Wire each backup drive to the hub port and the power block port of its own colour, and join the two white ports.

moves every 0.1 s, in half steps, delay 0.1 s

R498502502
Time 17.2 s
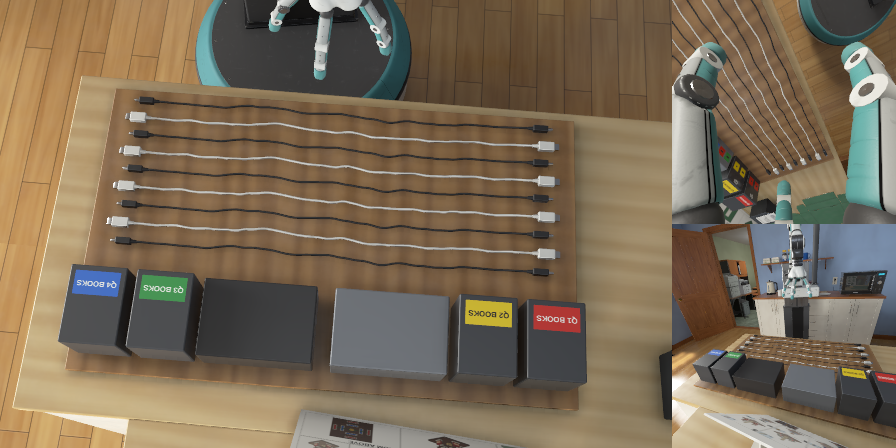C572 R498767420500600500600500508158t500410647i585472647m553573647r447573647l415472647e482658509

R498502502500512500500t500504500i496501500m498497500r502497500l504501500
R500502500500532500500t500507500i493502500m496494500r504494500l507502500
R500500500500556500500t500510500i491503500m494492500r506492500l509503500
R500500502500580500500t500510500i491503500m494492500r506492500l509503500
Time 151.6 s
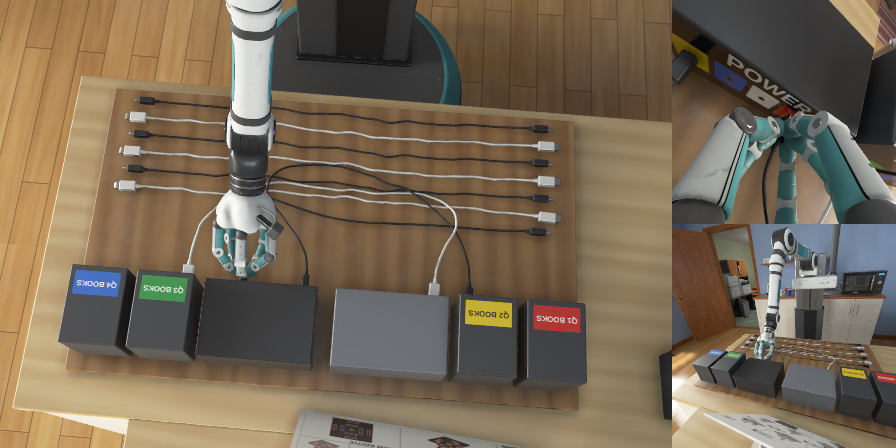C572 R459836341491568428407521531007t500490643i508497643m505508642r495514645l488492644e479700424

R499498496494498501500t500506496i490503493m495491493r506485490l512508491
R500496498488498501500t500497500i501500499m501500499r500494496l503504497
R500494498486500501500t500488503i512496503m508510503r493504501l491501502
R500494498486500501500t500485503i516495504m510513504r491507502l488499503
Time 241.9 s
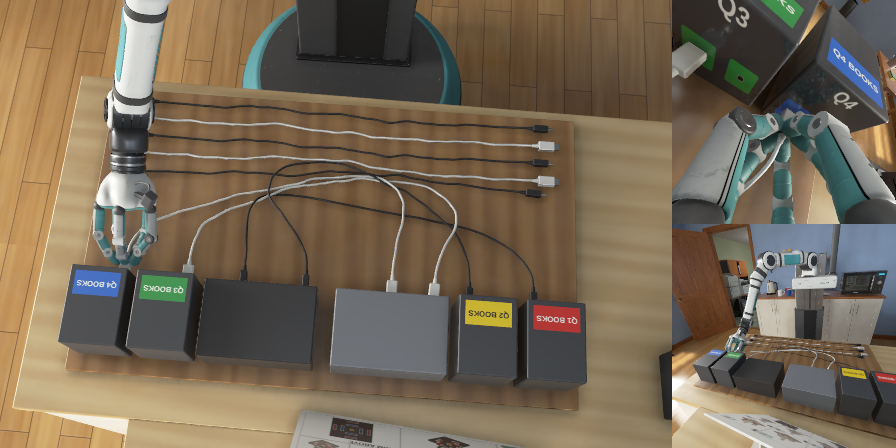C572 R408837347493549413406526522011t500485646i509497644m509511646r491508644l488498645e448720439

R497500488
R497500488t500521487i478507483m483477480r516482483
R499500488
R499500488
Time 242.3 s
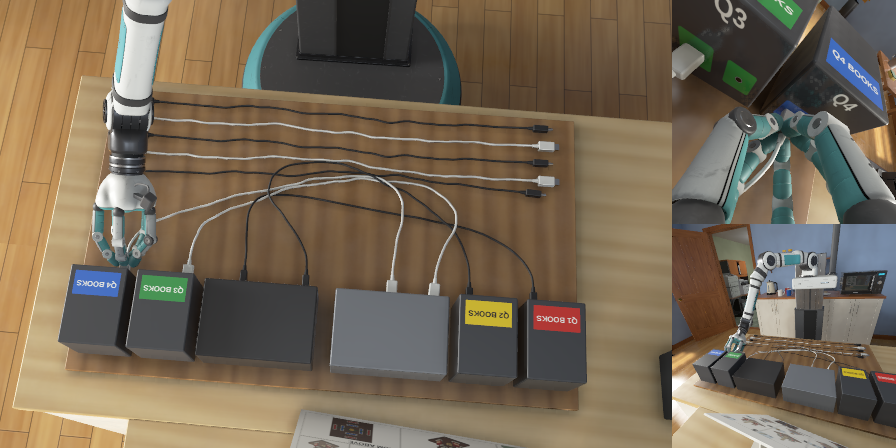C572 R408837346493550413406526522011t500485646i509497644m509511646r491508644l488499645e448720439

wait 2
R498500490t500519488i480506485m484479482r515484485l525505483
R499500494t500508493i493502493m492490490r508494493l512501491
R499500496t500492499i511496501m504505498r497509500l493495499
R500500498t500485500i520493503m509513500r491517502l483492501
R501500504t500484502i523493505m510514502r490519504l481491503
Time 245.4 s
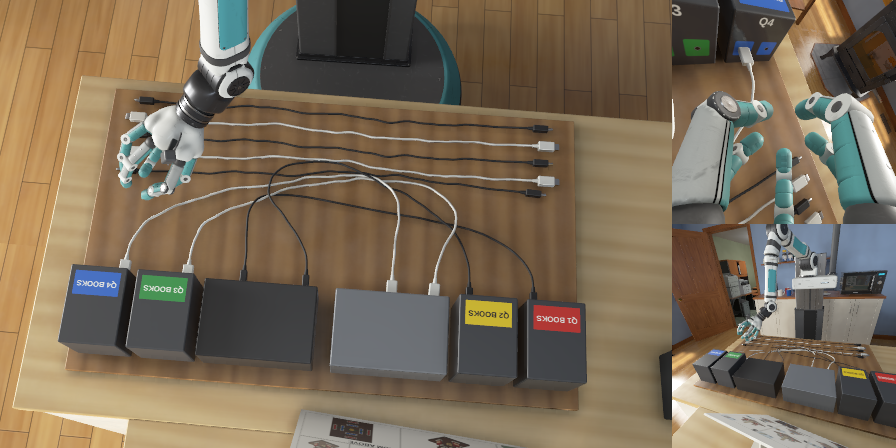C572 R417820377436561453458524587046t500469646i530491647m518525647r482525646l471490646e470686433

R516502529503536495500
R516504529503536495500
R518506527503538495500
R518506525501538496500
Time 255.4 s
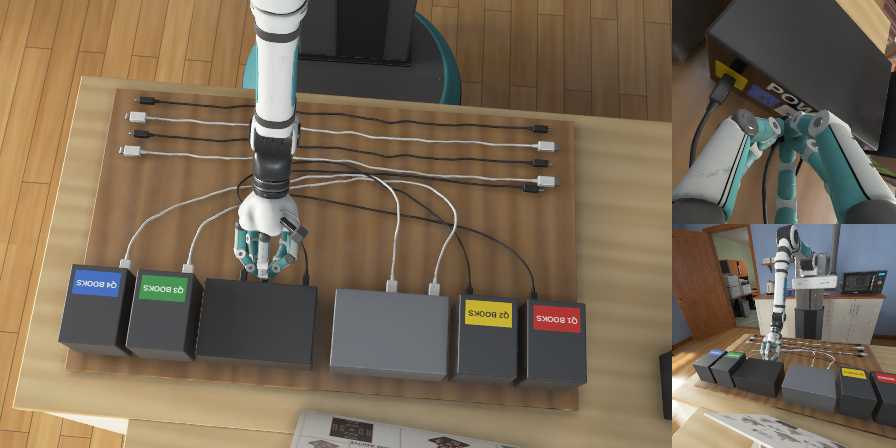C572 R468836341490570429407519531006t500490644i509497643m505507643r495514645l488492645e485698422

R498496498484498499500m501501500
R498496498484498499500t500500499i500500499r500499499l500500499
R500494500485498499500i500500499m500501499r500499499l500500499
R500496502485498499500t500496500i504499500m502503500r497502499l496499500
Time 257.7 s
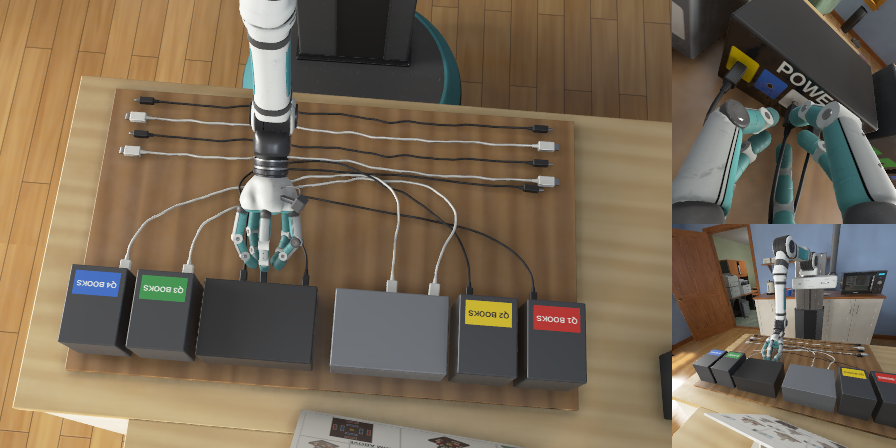C572 R469838346494550413406526522028t500479647i520494647m513518647r487518646l479493647e480708421

Rt500501500i499500500m500499500r501499500l501500500
R500502500t500502500i497501499m498497499r502498499l503501499
R500502498t500506498i492503496m495493496r505493497l508503496
R499502494t500512494i483506490m489486490r510486491l517505490
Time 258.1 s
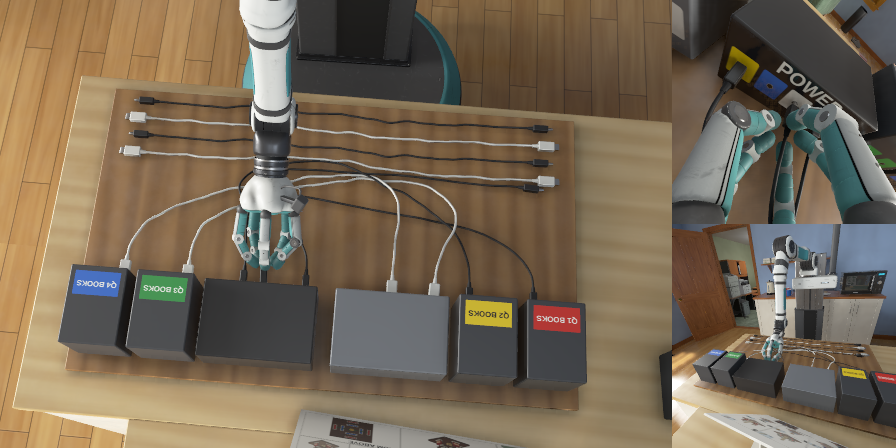C572 R469838346494550413406526522022t500481646i517494645m511515645r489516645l483495645e480708421

R496500493t500498501i504499502m502503502r498502502l496499502
R496500491i509497505m506507505r495507505l491497505
R497502488i511497505m506508505r494508505l489496505
Ri505499502m503504502r498504502l495498502
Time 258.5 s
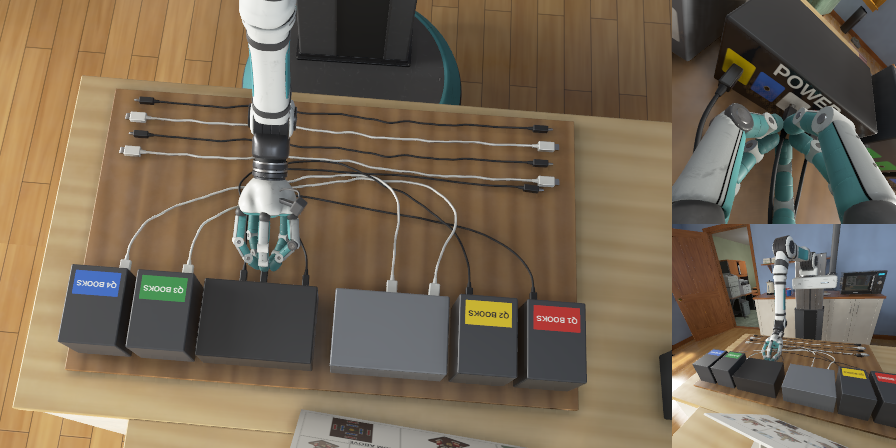C572 R468838344494549413406526522017t500483645i515495645m509513644r490513645l485495645e480709421

R500500500t500499501i501500501m501501501r500501501l499499501
Ri499500500r501499500l501500500
hold
Rr501498499
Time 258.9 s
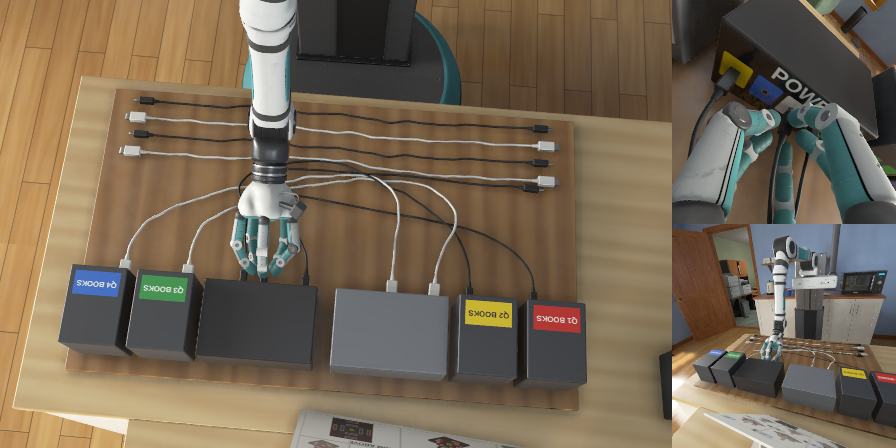C572 R468838343494550413406526522024t500480647i519494647m512516647r488516647l481494647e480709421

Rt500504500i496501500m497497500r503496500l504502500
Rt500505500i495502500m497495500r503495500l505502500
Rt500505500i495502500m496495500r503495500l505502500
Rt500505500i494502500m496495500r504495500l506502500
Rt500505499i494502499m496495499r501499499l506502499
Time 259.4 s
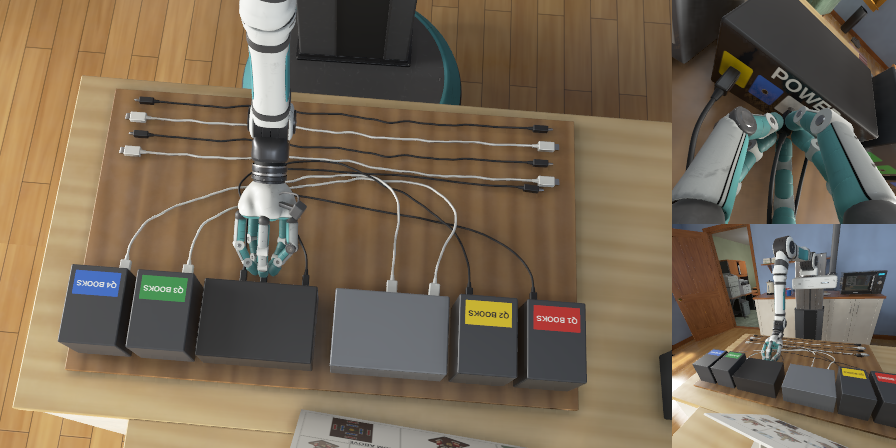C572 R468838343494550413406526522014t500485647i515495647m509512647r491512648l485495647e480709421

Rt500507496i490503494m494491494r507491493l510503494
Rt500515492i479507487m488483487r514481486l521507487
Rt500517489i476508483m486480483r516478483l524508483
Rt500517489i476508483m485480483l525508483
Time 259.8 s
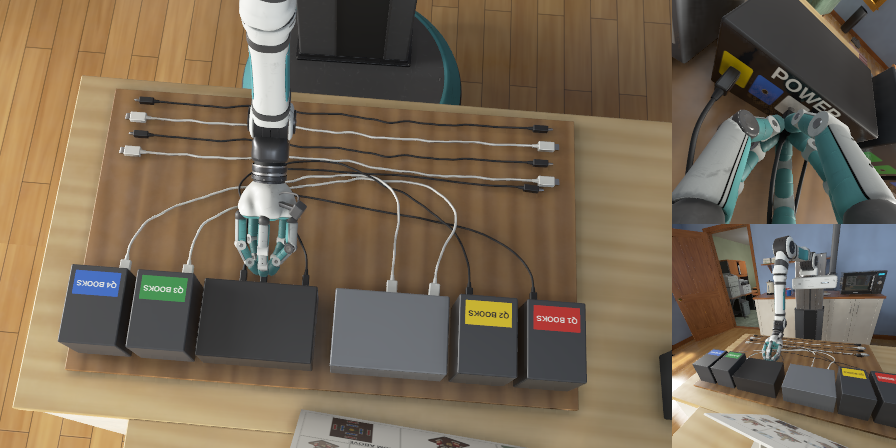C572 R468838343494550413406526522008t500488646i512496647m507510647r492510646l488496647e480709421

Ri475508483r516479483
Rt500516490i476508483r515480484l523507484
hold
R500500498
R499500494i477507484m486481484r515482485l522507485
R500500492i475508483m486480483r515481484l523507484
R499498488t500518488i473508480m484477480r517479481l526508481
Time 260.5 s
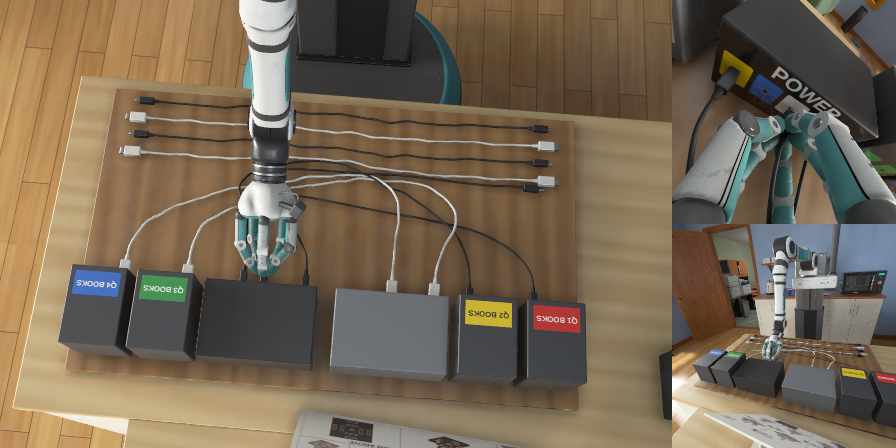C572 R468838343494550414406526522007t500489646i513496647m507510647r492508646l488497646e480709421

R499498486t500520486i471509477m483475477r518477478l528508478
R501498484t500521486i470509476m482475476r519476477l529509477
R500498482
R500498480i469510476m482474476r520476477l530509477
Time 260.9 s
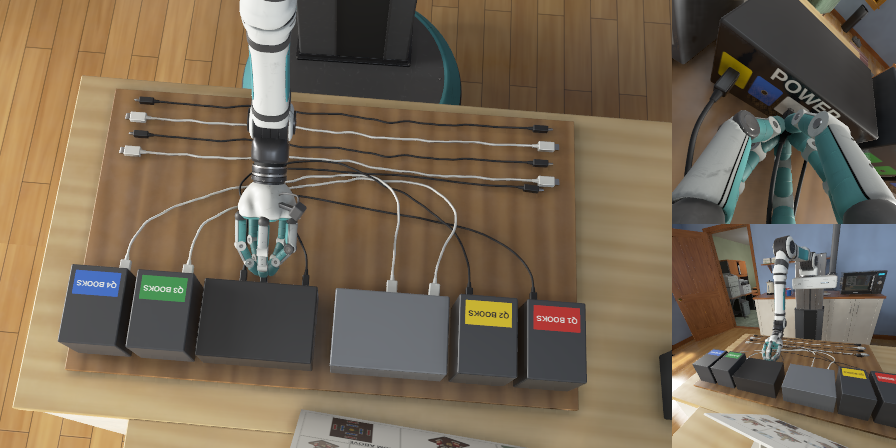C572 R468838343494550414406526522007t500489646i512496647m506510646r492508646l488497646e480709421

R500498480
hold
R499498486
hold
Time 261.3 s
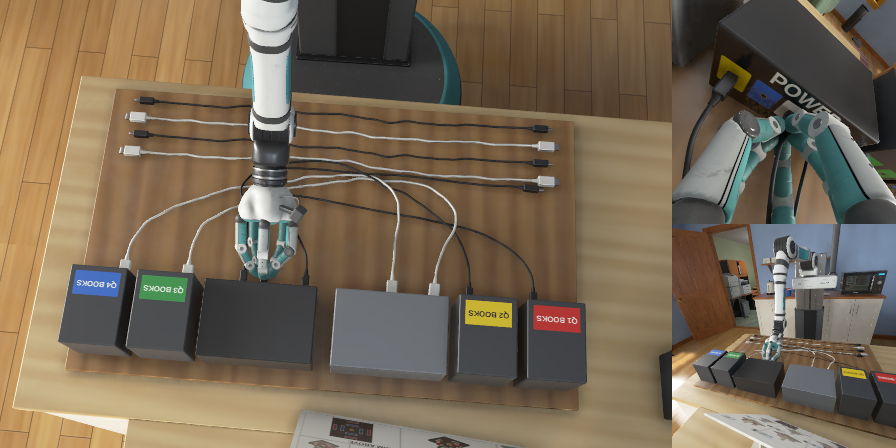C572 R468838342493550414406526522006t500489646i512497647m506510646r492508646l488497646e481709421

Rr519476477
R499500488t500517488i474508480m485478480r517480481l525507481
R498500492t500503495i490502491m495492492r507494492l509502492
R499500494t500489500i508497499m506507499r496509500l492497499
R500500498t500485501i513495500m510512500r492514501l487495500
R501498504t500484502i515495502m511514502r492516503l485495502
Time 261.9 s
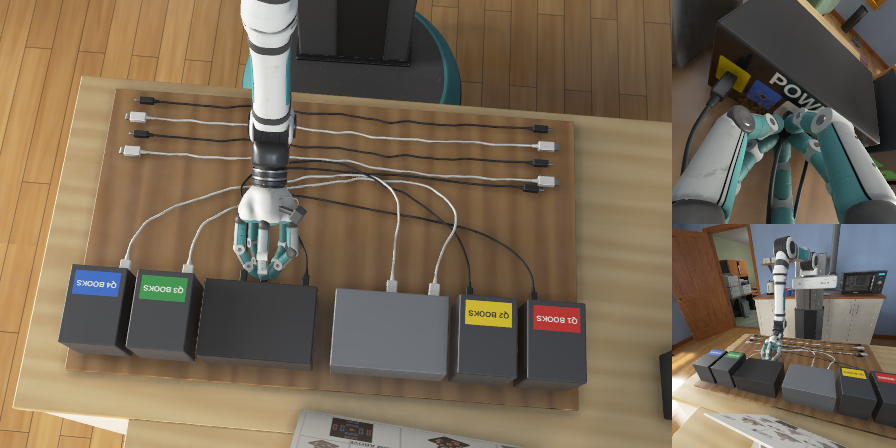C572 R468838341494550414406526522015t500483645i515495645m508512645r490511644l485495645e481709421

R502502510t500492501i510497502m507509502r494512502l490496502
R501502514t500498500i504499501m502504501r498504501l496499501
R499500516m500502501
R500496520t500501500i499500500r501498500l501501500
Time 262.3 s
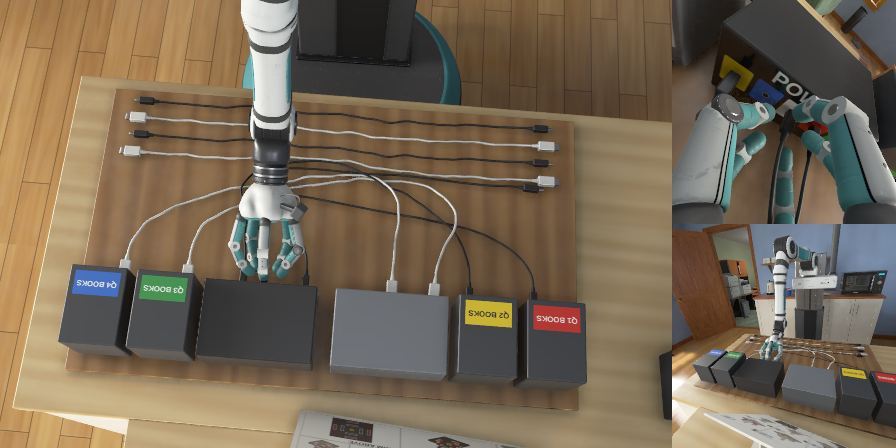C572 R469838343494550413406526522039t500472647i526492647m517521646r484524647l473491647e481709421

R501492524m500503501
R502486528m500502500l501500500
R502478528m500500499
R502472530m500499500
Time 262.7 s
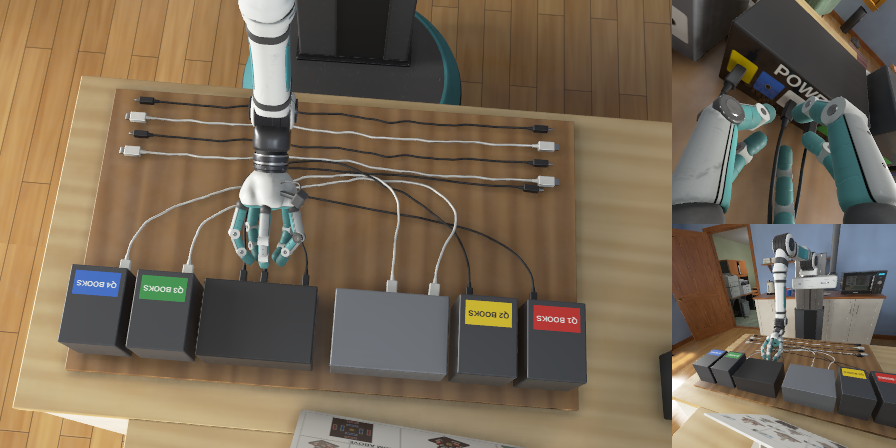C572 R469835348494550413406526522039t500473647i526492647m516523647r484522647l474492647e480706422

R502466530
R509456533
R522444536500496500500
R537438537502486500500
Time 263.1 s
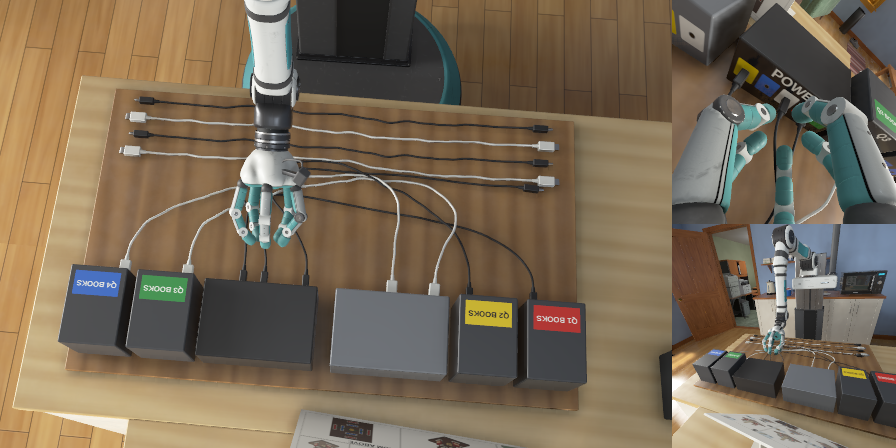C572 R470827354494550413406526522038t500473647i525492647m516522647r484522647l474492647e480697424

R550440532504476499500
R560452530506468501500
R569466528506462501500
R573478527506460501500
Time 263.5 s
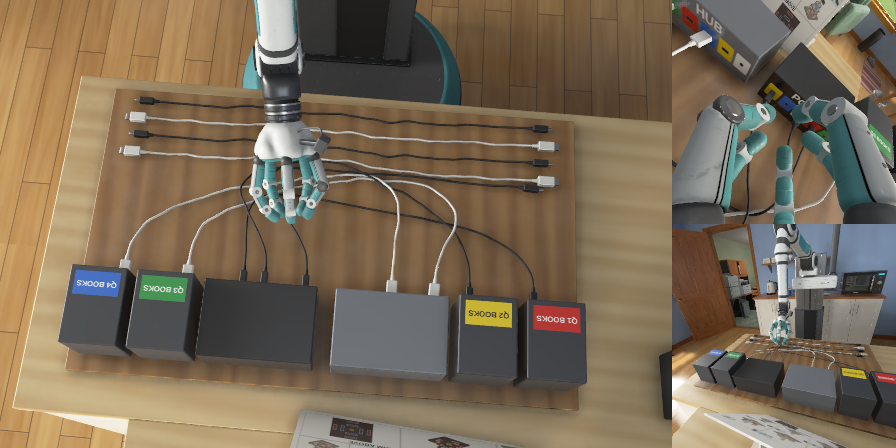C572 R480816361507552415404526508038t500473647i525492647m516522647r484522647l474492647e482683429

R575486527506460501500
R578492528506460501500
R577494526504462501500
R579498526504462501500
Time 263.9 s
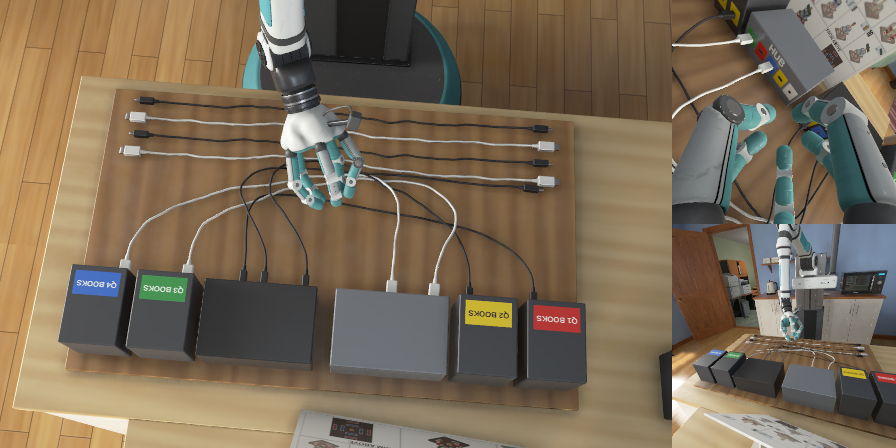C572 R499812367532556424406525479038t500473647i525492647m516522647r484522647l474492647e484677432

R579498526505460503500
R577498526505460503500
R577500526505462503500
R577502524505462503500
